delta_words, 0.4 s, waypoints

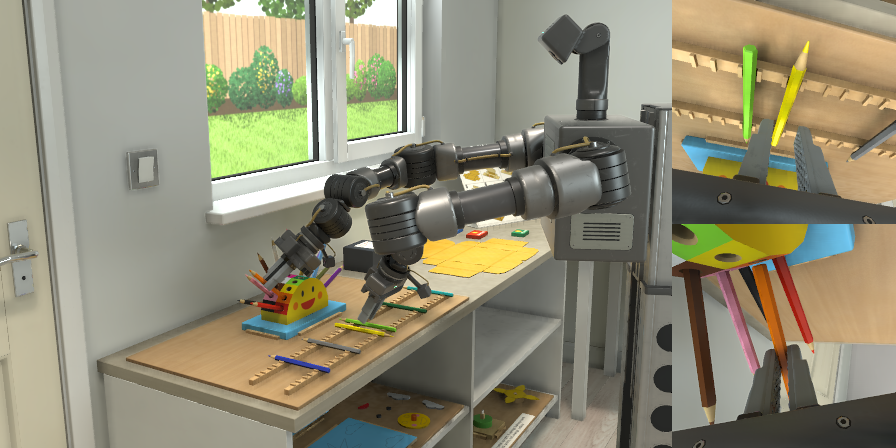R -165 472 1632, -72 67 -17, 55 39 -74, 9. L 61 549 1615, -42 86 27, -55 0 -83, 22. Base. Camera 614, 0 20 98, 100 2 0

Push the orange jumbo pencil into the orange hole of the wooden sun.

R right 4 down 5 away 6 tipaway 0 close 9 L right 0 B500500500
